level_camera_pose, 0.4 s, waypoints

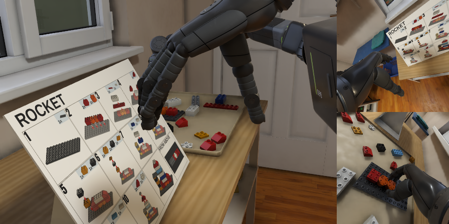R -59 375 1155, 1 100 -1, -39 0 -92, 29, tips 16 23 124, 26 66 126, 6 67 125, -10 42 56, -22 42 51. L 37 127 364, 0 100 0, 100 0 -10, 96, tips 15 12 123, 21 -106 124, 4 -106 125, -13 -107 122, -28 -104 102. Base. Camera 406, -1 32 95, 100 3 0
R485594539501600499461500408029t500500500i500500500m500500500r500500500l500500500 L509532341500600500600500490096t500500500i500500500m500500500r500500500l500500500 B500500500

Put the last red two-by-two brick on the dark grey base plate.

R480586534501600499454500411044t499495500i499510500m500510500r500498506l501498507
